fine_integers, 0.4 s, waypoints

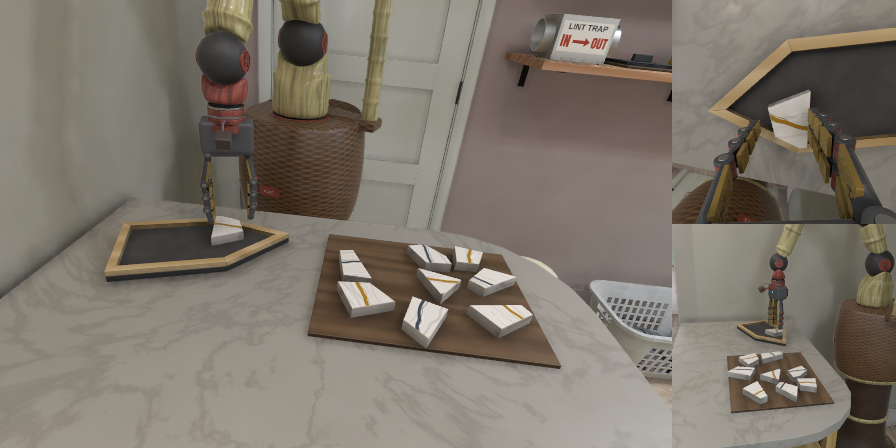R 483 85 75, 0 0 -100, 58 -81 0, 62. Base. Camera 1044 515 432, -82 -30 -48, -39 92 9
48298,8517,7524,-29908,-9567,-15,6152,0,0,0

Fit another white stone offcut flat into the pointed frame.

48357,23742,9933,-26776,-16507,87,6416,22,8,-1
